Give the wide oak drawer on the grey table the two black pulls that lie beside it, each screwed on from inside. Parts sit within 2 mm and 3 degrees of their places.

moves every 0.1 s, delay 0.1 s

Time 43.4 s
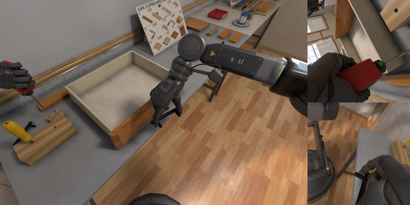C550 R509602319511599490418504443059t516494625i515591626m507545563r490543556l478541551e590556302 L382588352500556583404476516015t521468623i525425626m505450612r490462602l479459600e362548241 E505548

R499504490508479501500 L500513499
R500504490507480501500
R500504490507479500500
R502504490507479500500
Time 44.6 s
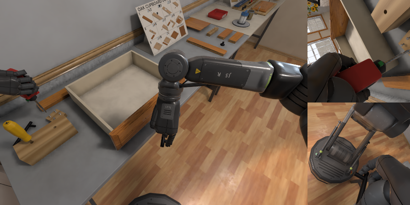C550 R511608309502597524488524404059t515495625i516591626m507545563r490543556l478541551e584556305 L381594352500556583404476516015t521468623i525425626m505450612r490462602l479459600e362548242 E505548

R510505490505479500500
R510505490504478500500
R509505490504479500500
R509505491504479501500t502522502
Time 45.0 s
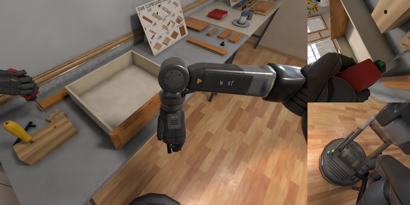C550 R514610306494596528514529405059t515495625i516591626m507545563r490543556l478541551e585556304 L381594352500556583404476516015t521468623i525425626m505450612r490462602l479459600e362548242 E505548

R509505491504479500500
R509505491503478500500
R508504491503478500500
R508504492502478500500
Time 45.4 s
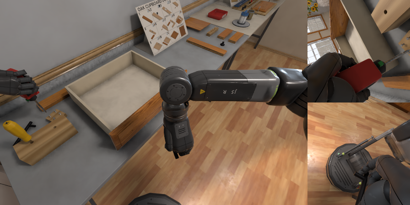C550 R517613303485594530540533415058t517495625i516591626m507545563r490543556l478541551e587556304 L381594352500556583404476516015t521468623i525425626m505450612r490462602l479459600e362548242 E505548

R507504493503479500500
R507504493502479500500
R507504493502478500500
R506504493502478500500
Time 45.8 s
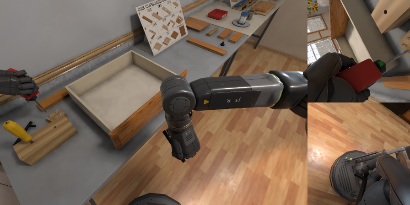C550 R519614301477593527562536430058t517495625i516591626m507545563r490543556l478541551e588556303 L381594352500556583404476516015t521468623i525425626m505450612r490462602l479459600e362548242 E505548

R505504494502478500500
R504504495502479499500
R503504496502479499500
R502504497502478499500
